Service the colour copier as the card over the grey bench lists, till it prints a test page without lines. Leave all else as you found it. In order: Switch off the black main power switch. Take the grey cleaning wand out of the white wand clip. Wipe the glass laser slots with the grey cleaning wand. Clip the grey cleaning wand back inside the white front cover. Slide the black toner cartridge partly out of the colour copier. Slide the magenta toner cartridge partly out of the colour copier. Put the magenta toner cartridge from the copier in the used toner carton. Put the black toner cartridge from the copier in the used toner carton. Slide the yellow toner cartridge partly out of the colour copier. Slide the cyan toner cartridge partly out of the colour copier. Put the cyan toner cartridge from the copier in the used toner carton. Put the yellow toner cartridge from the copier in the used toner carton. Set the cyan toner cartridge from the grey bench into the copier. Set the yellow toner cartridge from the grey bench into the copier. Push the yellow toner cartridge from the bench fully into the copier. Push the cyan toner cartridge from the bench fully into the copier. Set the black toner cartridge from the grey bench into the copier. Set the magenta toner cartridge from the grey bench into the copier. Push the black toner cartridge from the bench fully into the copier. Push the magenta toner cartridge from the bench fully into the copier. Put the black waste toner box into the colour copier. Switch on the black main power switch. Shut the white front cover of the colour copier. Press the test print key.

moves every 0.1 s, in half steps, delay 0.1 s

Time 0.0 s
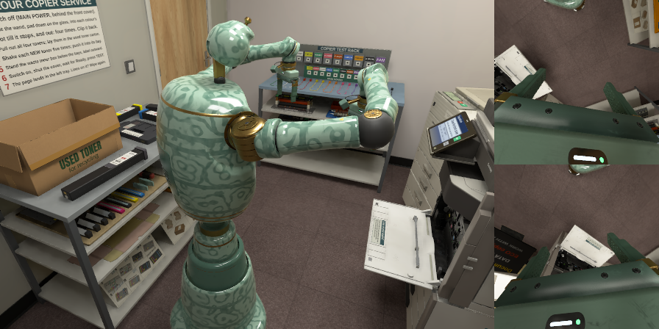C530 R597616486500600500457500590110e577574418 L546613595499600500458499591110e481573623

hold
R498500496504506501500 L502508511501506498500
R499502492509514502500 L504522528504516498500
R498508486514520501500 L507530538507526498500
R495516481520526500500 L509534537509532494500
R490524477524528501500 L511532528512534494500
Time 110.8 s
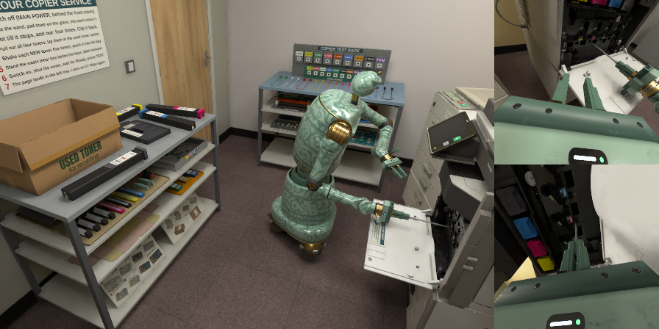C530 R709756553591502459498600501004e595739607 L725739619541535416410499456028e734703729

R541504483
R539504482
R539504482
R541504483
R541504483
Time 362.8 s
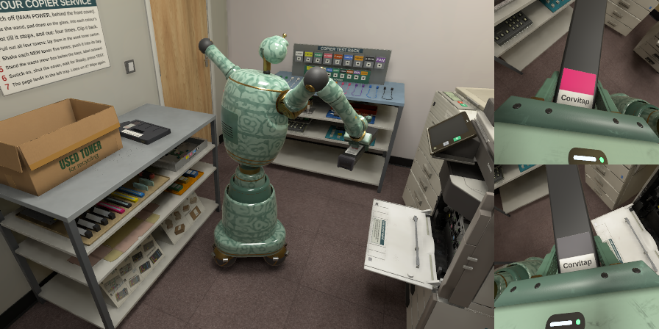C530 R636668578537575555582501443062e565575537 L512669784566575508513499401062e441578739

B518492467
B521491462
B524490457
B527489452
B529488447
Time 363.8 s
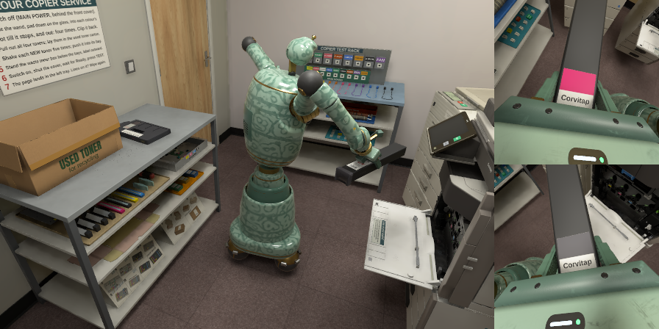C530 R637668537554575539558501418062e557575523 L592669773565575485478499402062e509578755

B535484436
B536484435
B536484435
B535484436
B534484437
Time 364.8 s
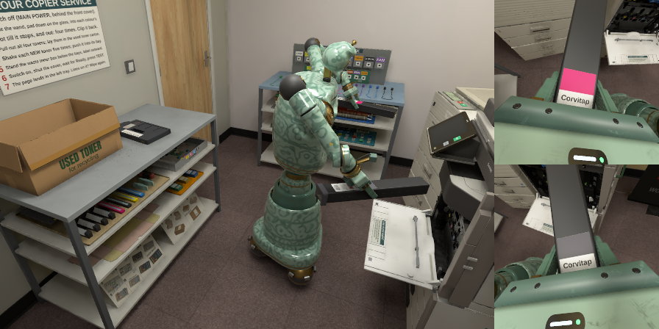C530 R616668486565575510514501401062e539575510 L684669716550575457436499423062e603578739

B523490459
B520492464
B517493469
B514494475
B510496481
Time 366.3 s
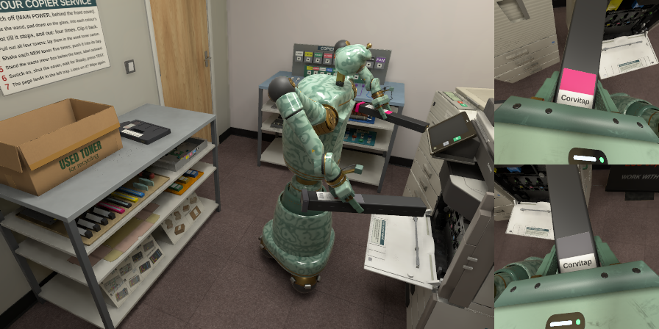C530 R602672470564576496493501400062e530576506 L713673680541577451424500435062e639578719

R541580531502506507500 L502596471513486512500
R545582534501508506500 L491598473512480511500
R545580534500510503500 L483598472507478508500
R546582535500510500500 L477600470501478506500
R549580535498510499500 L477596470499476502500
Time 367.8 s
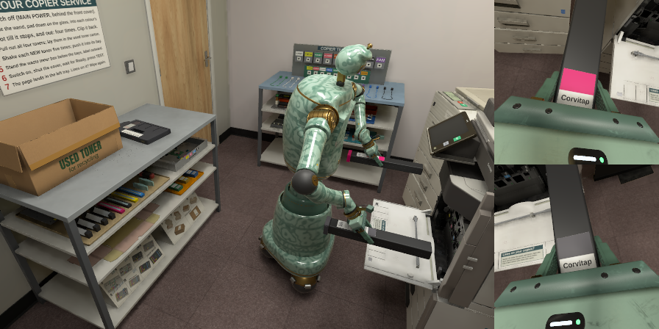C530 R637736496563573473460501408062e552652479 L707735656561575473460499409062e672641721

hold
hold
R410496539 L411498541
R334496573 L336496574
R371492560 L370492555
R469496514 L468498513
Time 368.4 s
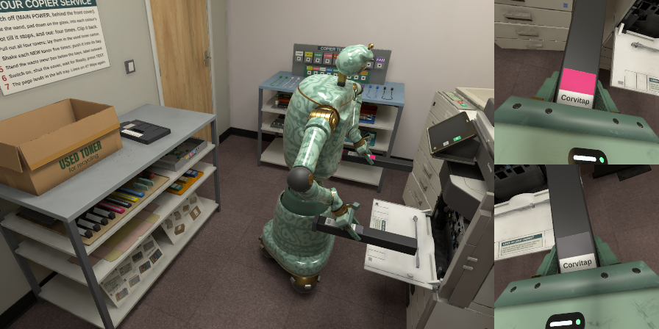C530 R620735503564571472459501409062e546648481 L690735663562573472460499408062e669638723

R589502459 L588502464
R656498430e558544494 L656498433
R620490448e550532493 L618490447
R527488491 L525490487
R409492541 L410492539
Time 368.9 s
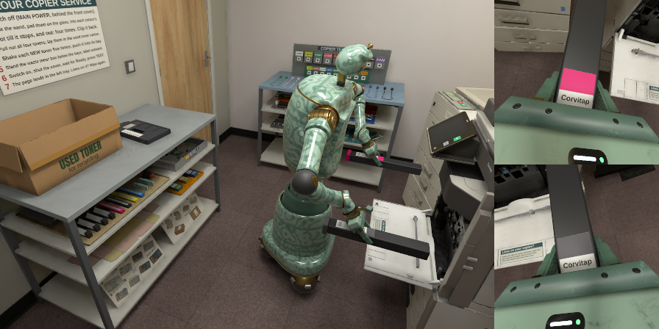C530 R637736496562574474460501408062e553653479 L707736656560576473459499409062e671641721

R338494571 L340494572
R380494555 L380496552
R472498514 L469498511
R587502461 L586502463
R656498430 L656498433
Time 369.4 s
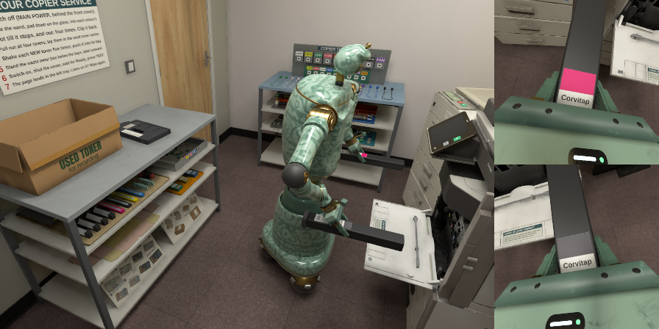C530 R615735506563573473460501408062e544647481 L685735666561574473460499408062e668638724

R620490448 L618490447
R530488487 L528490486
R407492540 L410494539
R338494571 L340494572
R379494556 L379494554
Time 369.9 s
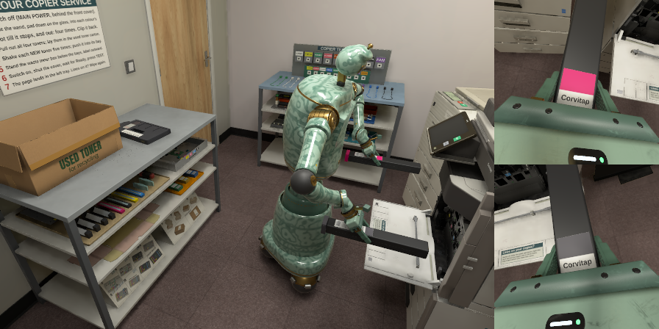C530 R629736499564572472460501409062e549651480 L699735659562574473460500408062e670640722

R472496514 L470498513
R586502460e533520493 L586502463
R656500430e562544492 L655500432
R619490450 L617492448
R528488489 L530488487
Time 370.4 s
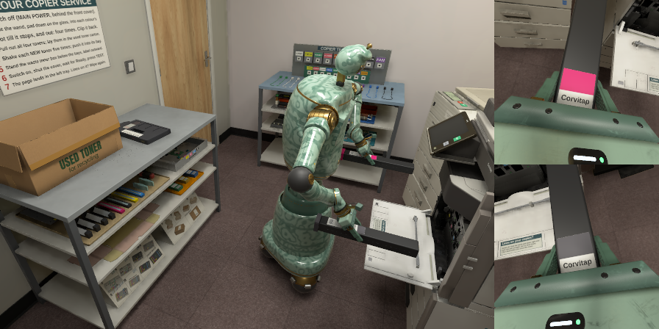C530 R632737498562574474461501408062e551652480 L701736658559576473459499409062e670640722

R407492540 L410492539
R337494569 L338496571
R376496557 L376496554
R472498514 L470498513
R586502460 L588502464
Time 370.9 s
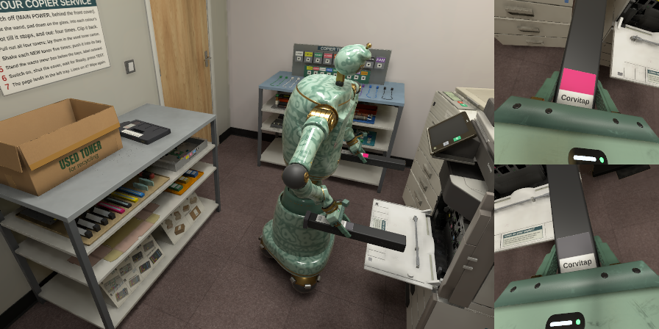C530 R614735506564572473460501408062e544647481 L684734666562573472460499408062e667638724

R656498430 L656500433e526526479
R620490448 L618490447e525520481
R528488489 L528488486
R407492540 L409494541
R337494569 L337496572
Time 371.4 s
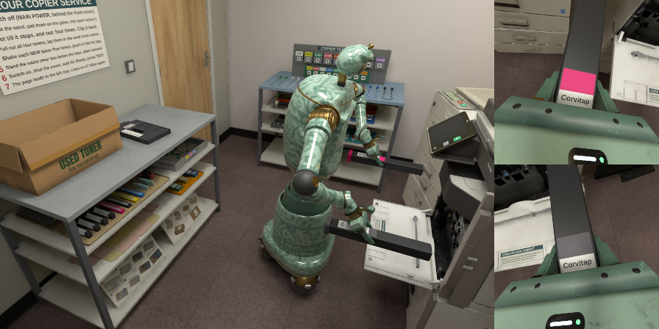C530 R637736496563573473460501408062e552653480 L707735656561575473460499409062e672641721

R378494555 L377494552
R472498514 L470498513
R587502461e534524495 L588502464
R656498430e562546492 L656500433
R620490448 L618492447
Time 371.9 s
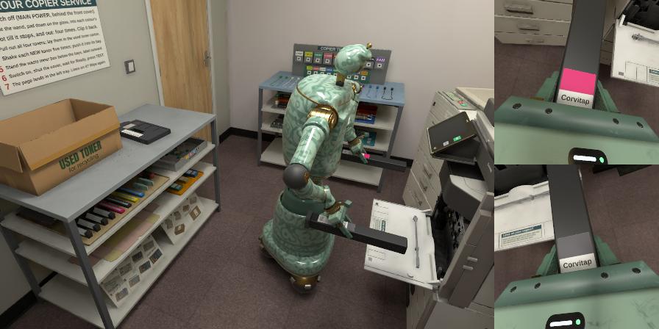C530 R621736503562574474460501408062e546649481 L692736663560575473459500409062e669638723

R543490483 L543488480
hold
hold
hold
L500498500
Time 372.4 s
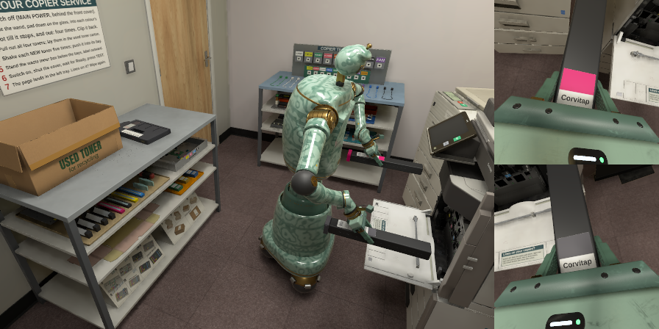C530 R637736496563573473460501408062e552653480 L707735656561575473460499409062e671641721

R500492503 L495494496
R515486519498500496500 L488490476500502497500
R535480539496498495500 L479484451
R554472558496496495500 L469478429498504496500
R561468569498494493500 L465476413
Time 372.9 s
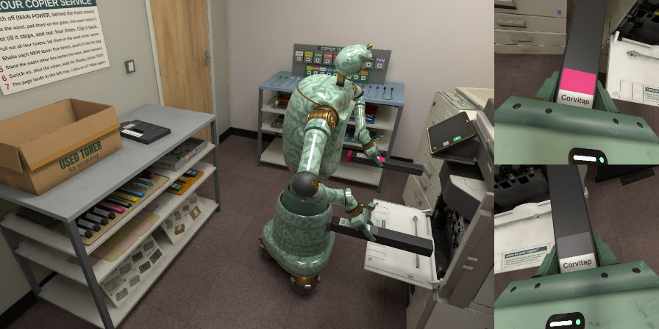C530 R641734500564572472460500408062e555657481 L705734650561574473459500409062e671645720

R566464572497494490500 L467476407497504498500
R566466572497496490500 L471476405497504498500
R567464574497496490500 L476476406
R567466574497494490500 L479478406498502496500e502578438
R566466572499494492500 L483478404e502576428
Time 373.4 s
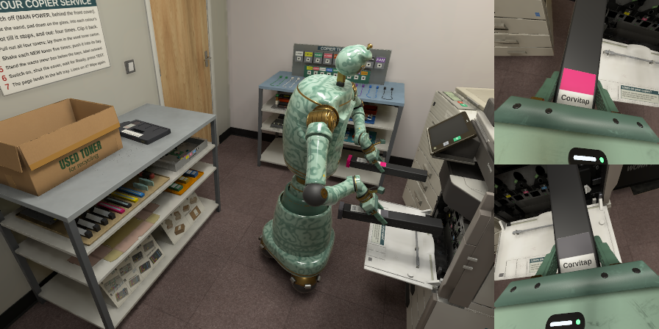C530 R659726519569567473464500407062e567674488 L697729626561573470456500410062e671664710

R564466568498494493500 L484480402497502498500
R549472555498496493500e556530535 L490478404495502496500
R533478540e539518525 L494476402495502494500
R514486521 L497476402496504492500
R502492507500498497500 L499474406496506489500
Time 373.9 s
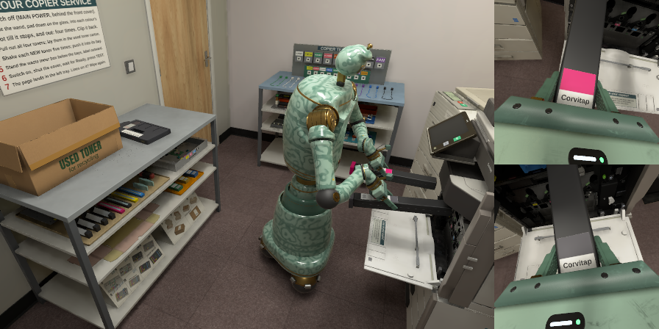C530 R674720535573564475467500406062e582684499 L694724599563571468455499411062e670683688

L500476427494506491500
L500482450494506491500
L500488477
hold
L497494500
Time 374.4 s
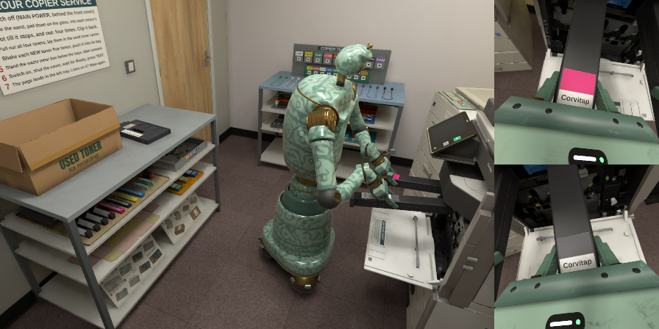C530 R675719536573563475468500405062e583684499 L695720581566565463451500413062e671689673

R497496500
L499496502
hold
R500494500 L502494501
R518492493 L518492493498498499500
R536490485 L536492485
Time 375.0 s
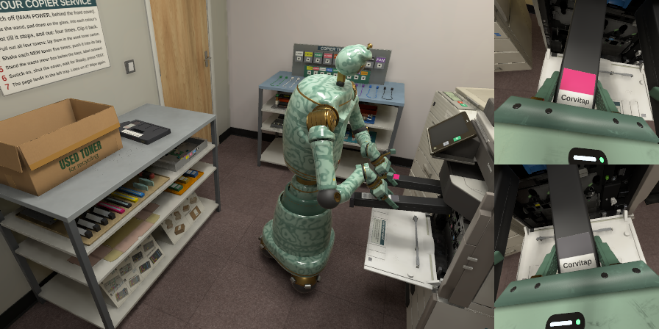C530 R675720535573563475468500405062e583684499 L695720581566565463451500413062e671689673

R541488483500502497500 L541492483
R531490486 L532492487
R519492492 L519492492
R509494494 L511494496
R502498494 L506500502
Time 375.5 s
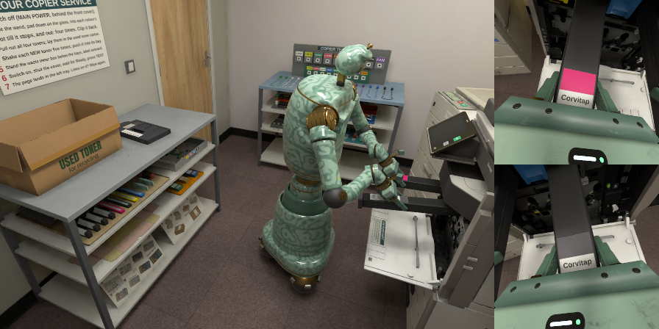C530 R684719532573563475467501406062e589683498 L704719577566565463452500412062e675687669

R496502492 L504504511
R493506490 L504506515
R492508487 L503508512
R499502492499502502500 L505502506500498500500
R507490498500506503500 L507492498500494503500
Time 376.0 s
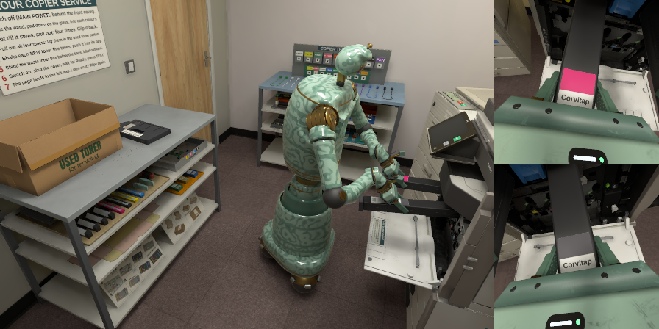C530 R684721529574563476469501405062e588682497 L706721579566564462450500413062e677686672

R514480505502510507500 L507480488502490507500
R517474508504510508500 L506474482504488508500
R512480504502508504500 L507480488
hold
L511496498500498497500
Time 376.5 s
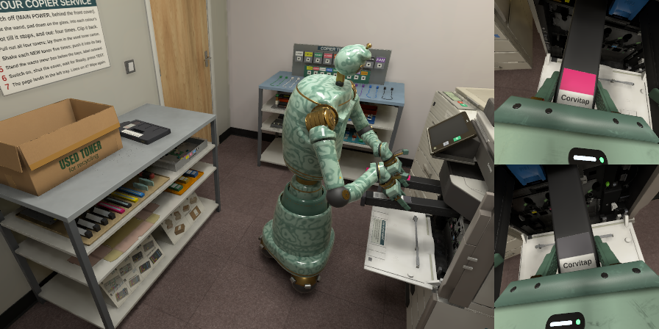C530 R686718531569568475465501406062e593683499 L705718576564569466454499411062e676687666

hold
hold
R517486498500506503500 L515486486502494501500
R530478500501508506500 L523478477504492505500
R546476495501510506500 L539476469504490505500
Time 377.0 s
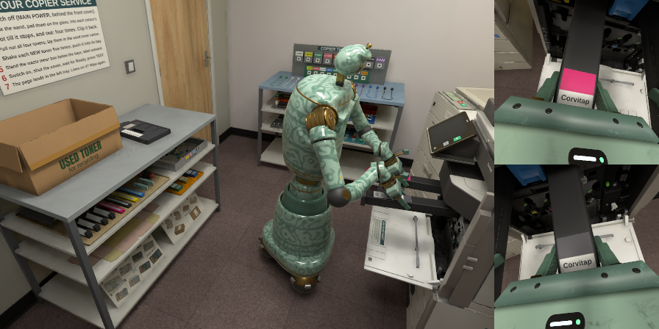C530 R687717531568569474464501407062e594683500 L706717575563570467455499411062e676687665

R565480484502508504500 L556480462502492504500
R586486470 L581486459
R597492458 L598492457
R593494457 L595494461
R576494462 L579494469
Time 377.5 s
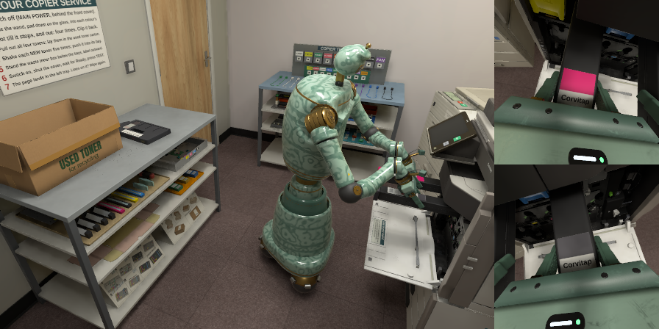C530 R702714528562573472459500409062e608681504 L719714566561575473459500409062e682684653

R548494476 L553494480
R527498488500502497528 L531498489500500497528
hold
R503504500
L497498500498500499500
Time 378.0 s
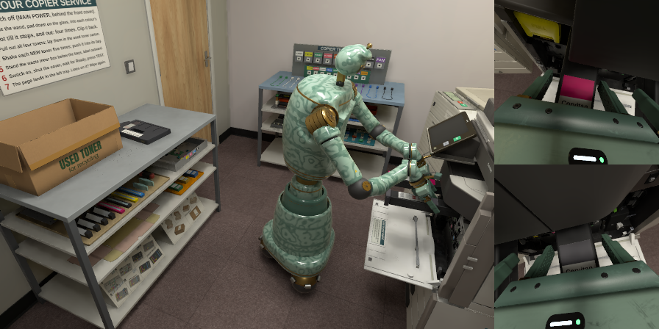C530 R714714522563573472459501409090e615677505 L731714561561574473459500409090e687680648

R497498500
L497500500
R496498502 L494498501
R474488511498498499500 L473488512500504497500
R450476522498496496500 L449476524496508495500
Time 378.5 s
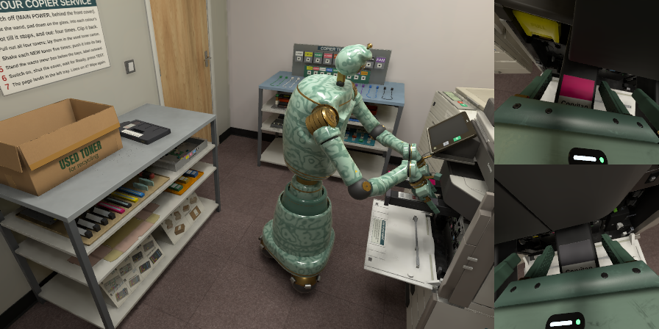C530 R713714523563572472459501409090e615677505 L730714561562574472459499409090e686680648

R430466532498496493500 L427468533496510492500
R418462535498496493500 L415462536496512492500
R413464539496494492500 L408464538494518491500
R410470542496494492500 L406470541494522488500
R407480543496492489500 L407482540494528488500
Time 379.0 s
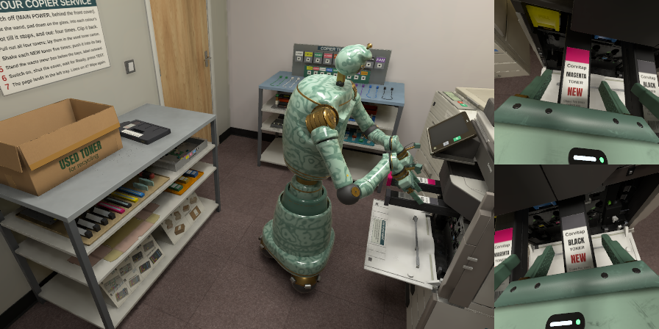C530 R694705531569568473463501407090e601681501 L711705570563568462449499414090e681684662

R407490543494488485460 L414494537491532488460
R406498541495488484460 L418500535490534490460
R409504541496488482460 L419502534488534489460
R417514537495488481460 L419506534488534489460
R430524532493490480460 L426512532487532490460e495464569
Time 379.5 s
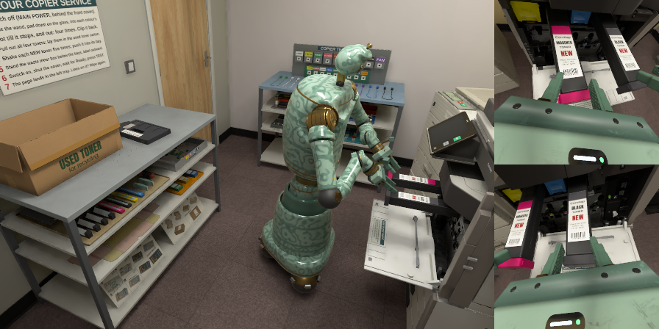C530 R669703542580556478472501404044e581684498 L687703580555557439426499432041e678681683

R460538520496492479485 L454530521484526488500
R492548504497494480500 L481546508481520488500
R520538490496496485500 L508546496484514491500
R539520482497498490500 L528534489490508493500
R557508475498502493500 L547518481494500495500
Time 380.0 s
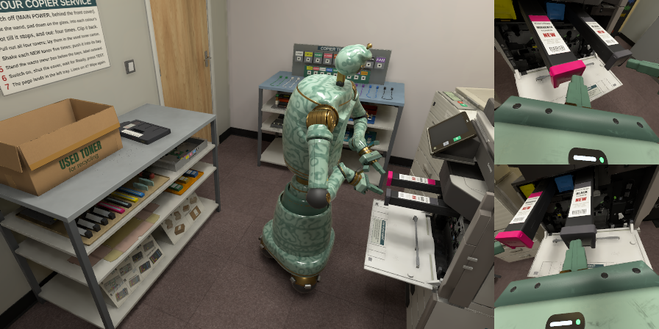C530 R662712545590540481479501402000e572682496 L678711585545541421414499450000e676674695

R575502464498506493500 L563506473494492495500
R603500450496508492500e563498500 L597504458495480494500
R618498444496510489500 L623500448492470491500
R621496444496512489500 L630496445491464488500
R617496446496512489500 L630496448493462490500
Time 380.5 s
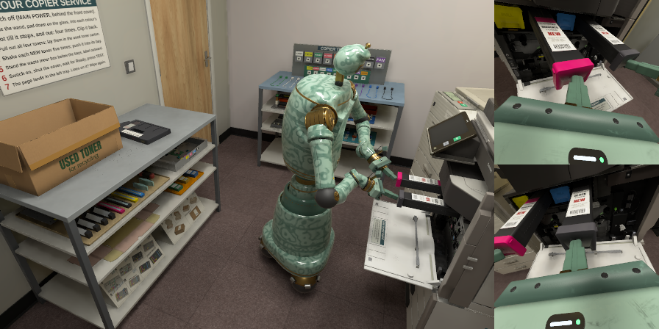C530 R679714538592533477475501403000e583682497 L693714577555534423419499442000e677678688

R618496444496512489500 L629496450493462490500e510528414
R618496444496510489500 L626496450493464490500
R615496444497510488500 L626496450493464490500
R614496446497512488500e579488528 L626496453492464491500
R611496446496512489500 L622496455492466491500
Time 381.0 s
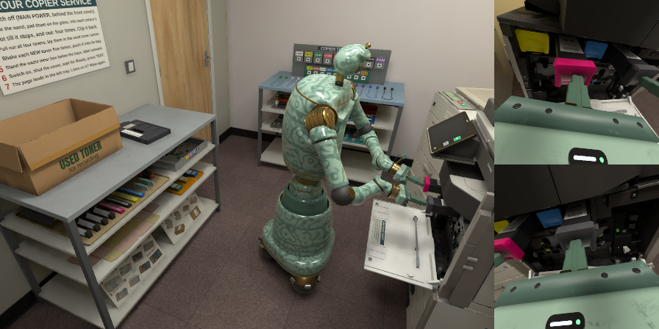C530 R706714526592522467466500406000e600683503 L722714564579522442441501420000e678686666

R608496447496510492500 L617496456493468492500
R591496453498506496500 L598498464496478495500
R573496463500504497500 L581498473498488499500
R553498473 L561498483
R540498477 L548498489
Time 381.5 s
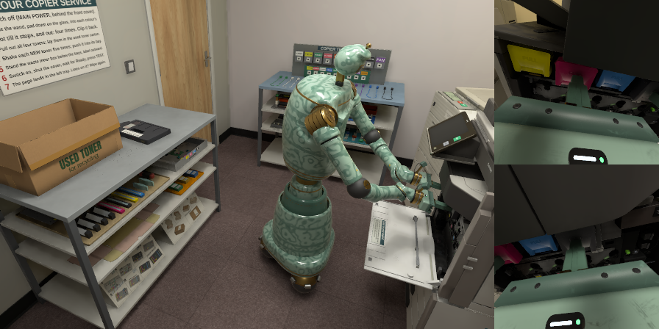C530 R729713516591514461460501408000e618679511 L745713554590514459458500409000e679685644

R526498482
L526500499
hold
hold
R490500500 L498500509
R460502513 L469502521
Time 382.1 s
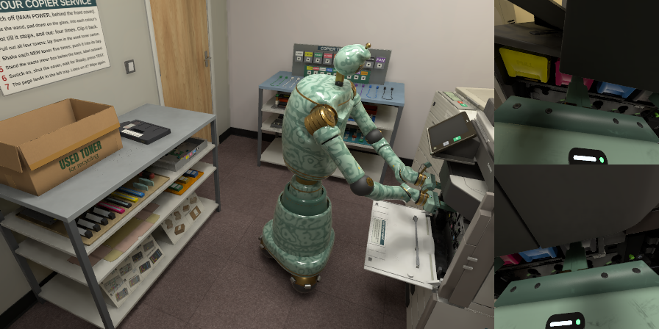C530 R732713515591514461460501408000e620678512 L748713552590514459459500409000e680684641

R426504532 L427504533
R403494535502504501540e431524475 L410498542500500500500e470526560
R402486511505510506540 L430498550504506508500
R407478480510518513540 L455500556509512517500
R413468456515522514535 L474498561510516523500
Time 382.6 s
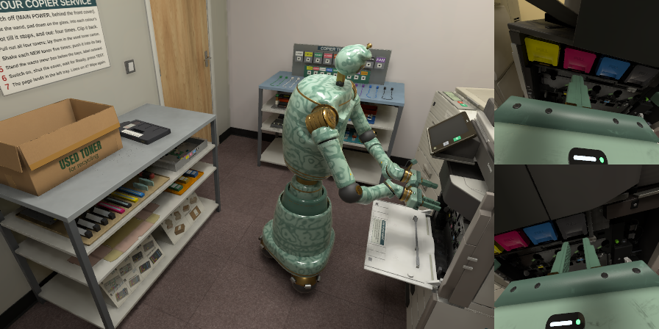C530 R713713520589518458457502410039e605683506 L733714562589518458458500409000e675689655

R417466444518526516500 L484494561513518525500
R423472436518528516500 L488494562515520526500
R426476432518528516500e453492477 L488494562517520528500
R426478429518528516500e457488475 L488494562518520526500
R426482426521528516500 L486494562519518525500
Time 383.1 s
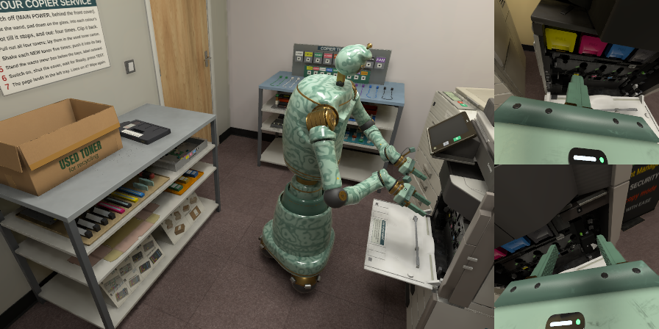C530 R691705505573538444437507423074e589683499 L728713579574543448443499418000e682679679

R430486424521528516500 L487494550515514519500
R432488424519528515500 L492496534510510513500
R432490424520528513500 L497498518507506508500
R434492422522528511500
R432492421522530511500
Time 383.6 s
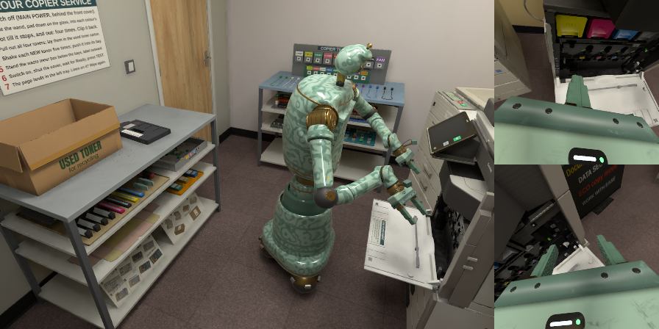C530 R672701484552558437419511443074e577679493 L725712590560559446434499425000e687667691

R434492422523530510500
R435492423523528510500
R437494424521528509500
R438492426522528507500
R438490426522528507500
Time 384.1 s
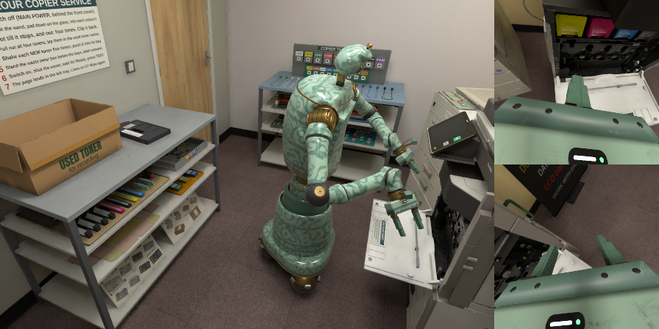C530 R654700463530574440406512468074e568671486 L725712590560560447434499425000e687667691

R439488428521528506500
R439488431522528504500
R438484433522528504500
R438480433522528504500
R439478438523528503500
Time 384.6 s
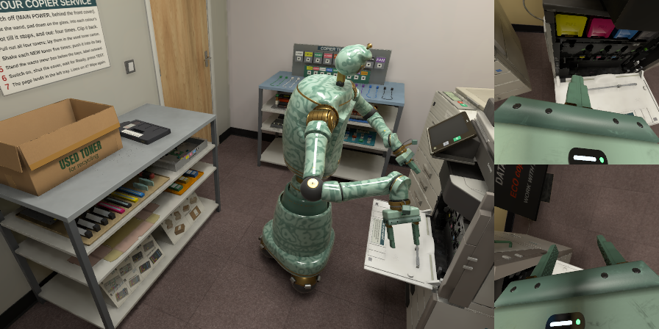C530 R638697443512587452401511497074e561660480 L725712590560560447434499425000e687667691

R438476443522528501500
R437470444522528501500e491466488
R437466447521528499500
R435462450521530499500
R434458455520530500500
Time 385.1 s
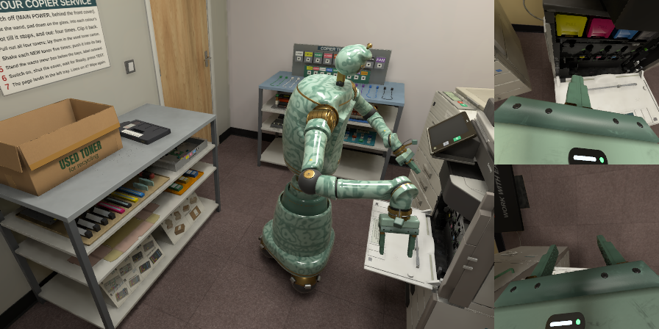C530 R621689427501596470404509525074e557649477 L726712590560560447434499425000e687667691

R433452459521528499500
R432446464521528499500
R430438470520528497500
R432438474520528497500
R445448480515522496500
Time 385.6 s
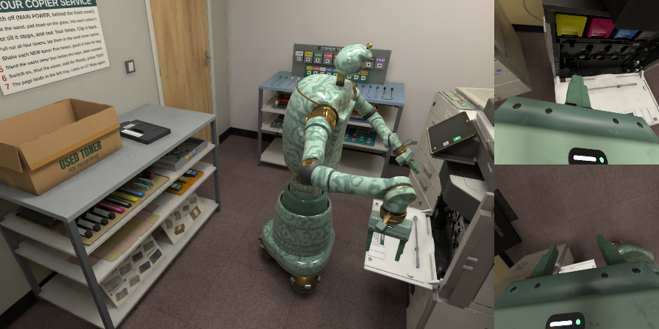C530 R603676416497600491414503552074e556637473 L725712590560560447434499425000e687667691

R464464488510514497500
R482482494506508499500
hold
R499500502
hold
